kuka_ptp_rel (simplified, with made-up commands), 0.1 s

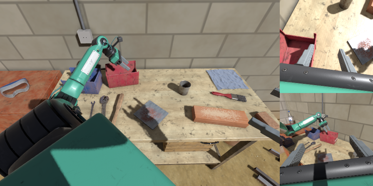R joints 34 30 -23 126 -85 56 -35, 480 -29 450, 11 99 -7, 98 -10 19, 110. L joints 12 50 21 83 -103 88 -50, 574 616 214, 52 -40 -76, -59 -81 2, 59. Torso joints 828. Camera 113 58 719, 49 48 -73, 69 -72 0

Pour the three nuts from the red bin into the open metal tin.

L: PTP_REL {A1 -0.76, A2 1.34, A3 -0.98, A4 -1.22, A5 -1.47, A6 -0.14, A7 -0.62}
L: GRIP(59.1)
